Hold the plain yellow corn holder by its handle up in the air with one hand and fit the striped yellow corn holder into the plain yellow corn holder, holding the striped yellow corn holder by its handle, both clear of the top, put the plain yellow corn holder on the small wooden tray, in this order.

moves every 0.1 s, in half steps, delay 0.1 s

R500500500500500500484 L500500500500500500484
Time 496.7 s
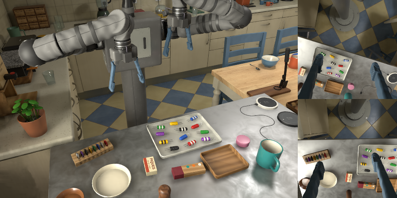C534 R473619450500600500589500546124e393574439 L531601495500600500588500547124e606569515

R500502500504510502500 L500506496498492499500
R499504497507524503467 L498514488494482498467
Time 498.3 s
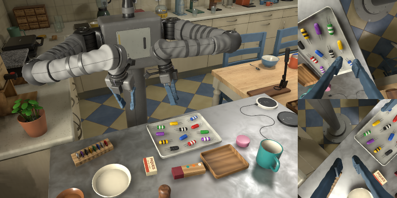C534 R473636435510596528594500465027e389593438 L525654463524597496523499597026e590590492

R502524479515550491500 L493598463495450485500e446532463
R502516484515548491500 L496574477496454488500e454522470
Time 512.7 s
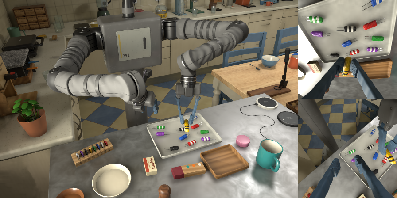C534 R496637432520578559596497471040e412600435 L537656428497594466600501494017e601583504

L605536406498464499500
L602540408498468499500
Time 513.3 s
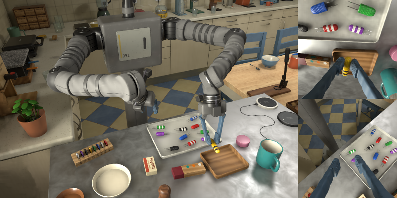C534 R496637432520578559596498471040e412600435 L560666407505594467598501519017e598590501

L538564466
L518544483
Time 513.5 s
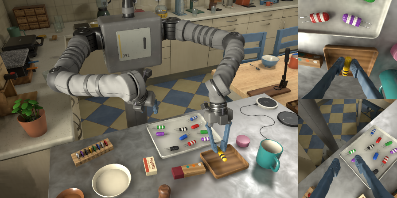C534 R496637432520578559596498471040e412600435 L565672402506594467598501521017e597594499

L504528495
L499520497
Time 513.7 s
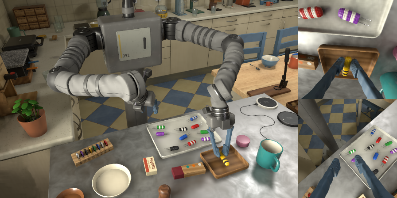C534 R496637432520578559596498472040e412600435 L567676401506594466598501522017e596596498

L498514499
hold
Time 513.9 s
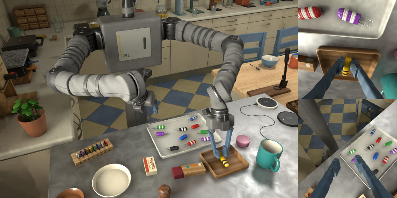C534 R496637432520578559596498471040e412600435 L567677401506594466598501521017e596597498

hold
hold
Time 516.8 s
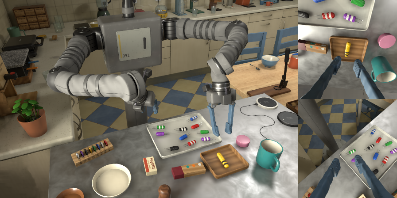C534 R496637432520578559596498471040e412600435 L566650406507594466597501522034e599582502

done
